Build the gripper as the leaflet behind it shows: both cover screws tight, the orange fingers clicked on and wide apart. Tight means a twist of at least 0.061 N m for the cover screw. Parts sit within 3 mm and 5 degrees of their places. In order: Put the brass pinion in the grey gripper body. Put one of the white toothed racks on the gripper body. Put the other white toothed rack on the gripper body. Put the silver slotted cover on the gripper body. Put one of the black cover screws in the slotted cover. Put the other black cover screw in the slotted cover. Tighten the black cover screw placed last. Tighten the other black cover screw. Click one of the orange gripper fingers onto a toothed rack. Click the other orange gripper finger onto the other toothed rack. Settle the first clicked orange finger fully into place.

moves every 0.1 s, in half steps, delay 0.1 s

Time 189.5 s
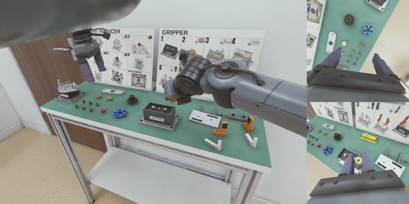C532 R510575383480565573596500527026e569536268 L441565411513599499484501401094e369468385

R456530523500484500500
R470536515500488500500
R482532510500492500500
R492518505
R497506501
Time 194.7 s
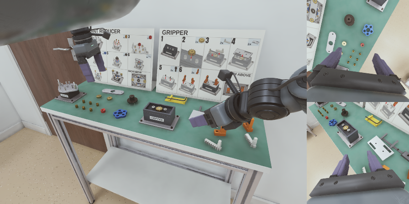C532 R535584356457567561581500558055e590514249 L441565411513599499484501401094e369468385

R557510447498488499500
R544508461500490500500
R531506472500494500500
R515504486
R505500496
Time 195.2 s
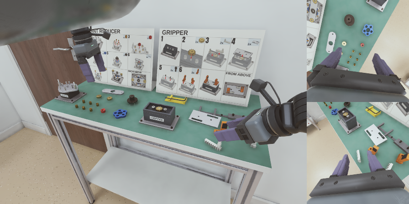C532 R547586344452567556576500565055e596502241 L441565411513599499484501401094e369468385

hold
hold
hold
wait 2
R495510504500498500469
R489522510
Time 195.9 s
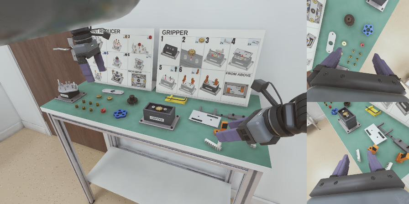C532 R547587344452567556576500565055e596502242 L441565411513599499484501401094e369468385

R487532513500498500500
R488540512498498499500
R490538508
R494532506
R499524502501500498500
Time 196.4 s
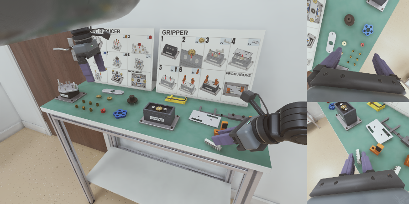C532 R545596347451568555575501566024e593509245 L441565411513599499484501401094e369468385

R502514501
hold
R500502500
R500500500500500500476
hold
hold
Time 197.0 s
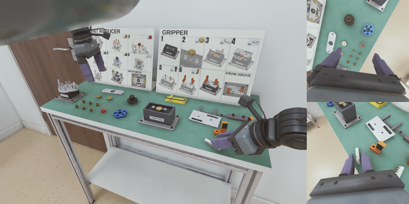C532 R545598347452568555575500566024e592511246 L441565411513599499484501401094e369468385

R500500500
hold
hold
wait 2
R499490502
R495478504500498500500
